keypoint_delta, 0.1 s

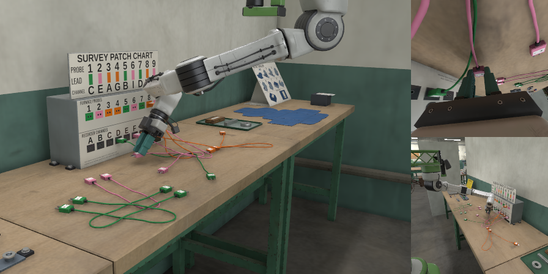R -224 402 1400, -43 81 -39, 67 0 -74, 24. Base. Camera 449, 1 24 97, 100 -2 0

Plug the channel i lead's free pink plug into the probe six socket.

R512449492499501516459501545 B500500500
